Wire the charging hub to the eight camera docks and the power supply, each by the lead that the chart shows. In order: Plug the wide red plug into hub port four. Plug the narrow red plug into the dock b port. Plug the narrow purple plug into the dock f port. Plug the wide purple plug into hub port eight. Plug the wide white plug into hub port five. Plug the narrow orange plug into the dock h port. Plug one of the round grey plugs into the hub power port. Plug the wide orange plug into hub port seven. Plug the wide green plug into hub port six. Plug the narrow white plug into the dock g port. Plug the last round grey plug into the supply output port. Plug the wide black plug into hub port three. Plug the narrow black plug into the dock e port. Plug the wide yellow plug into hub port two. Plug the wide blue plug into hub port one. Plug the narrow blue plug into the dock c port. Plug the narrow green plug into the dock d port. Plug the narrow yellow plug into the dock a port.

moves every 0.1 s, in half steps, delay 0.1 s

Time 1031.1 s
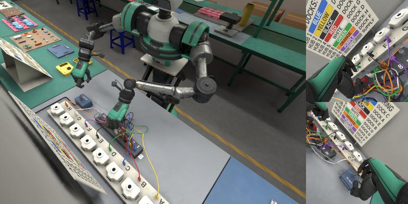C548 R410660426500600500462500407013t518527606i517567608m506543574r490540566l479539560e405632530 L467667366509598481565508575011t518472607i517435608m506456575r490460566l479461560e565622385

L602464532
L605472535
L598476531
L573482524500500498500e568478517
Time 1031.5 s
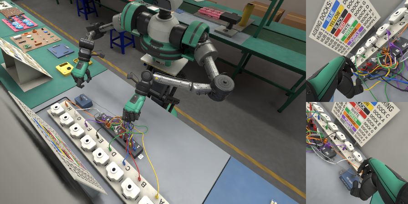C548 R410660426500600500462500407013t518527606i517567608m506543574r490540566l479539560e405632530 L487661372509598481565508575011t518472607i517435608m506456575r490460566l479461560e584618387

L548488516e547480512
L523496509
hold
hold
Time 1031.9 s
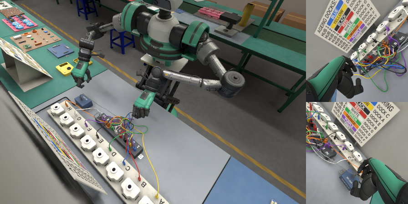C548 R410660426500600500462500407013t518527606i517567608m506543574r490540566l479539560e405632530 L493660374509598481565508575011t518472607i517435608m506456575r490460566l479461560e590616389

hold
hold
hold
hold
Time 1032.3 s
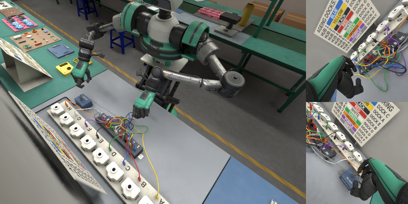C548 R410660426500600500462500407013t518527606i517567608m506543574r490540566l479539560e405632530 L493660374510598482565508575011t518472607i517435608m506456575r490460566l479461560e590616389

hold
hold
hold
hold
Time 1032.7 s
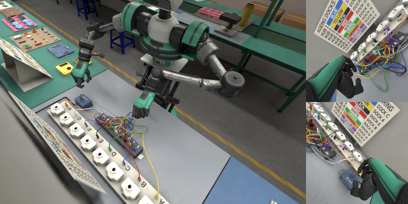C548 R410660426500600500462500407013t518527606i517567608m506543574r490540566l479539560e405632530 L493660374510598482565508575011t518472607i517435608m506456575r490460566l479461560e590616389

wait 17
L500498500
done
